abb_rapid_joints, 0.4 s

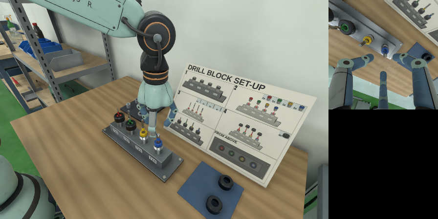R joints 40 10 97 8 66 45, 353 -278 172, 0 2 -100, 5 -100 -2, 51, tips 0 -33 146, 29 16 147, -29 17 147. Torso joints 226. Base. Camera 107 -513 481, 62 51 -59, 65 -76 1
MoveAbsJ [39.5,10.0,97.1,7.7,66.1,44.8], vmax, fine, tool0;
g_MoveTo 50.5;
Set_thumb [0.0,-33.2,146.2];
Set_index [28.9,16.5,146.7];
Set_middle [-28.8,16.9,146.6];
Set_torso [226.0];
Set_base [0.0,0.0,0.0];

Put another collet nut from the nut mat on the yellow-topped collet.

MoveAbsJ [48.0,21.1,85.7,8.4,67.4,2.5], vmax, fine, tool0;
g_MoveTo 52.0;
Set_thumb [0.0,-34.1,146.2];
Set_index [29.6,17.5,146.7];
Set_middle [-29.0,17.3,146.6];
Set_base [0.1,0.0,0.0];
